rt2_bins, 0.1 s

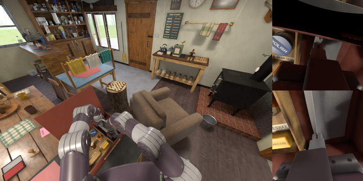R 427 137 43, -1 0 -100, 78 -62 0, 3. L 553 281 45, 6 7 -100, 79 -62 0, 2. Base. Camera 29 -8 894, 77 -10 -63, -13 -99 0

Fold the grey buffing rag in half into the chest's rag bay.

0 127 129 126 128 128 128 243 127 129 126 128 128 128 255 128 128 128
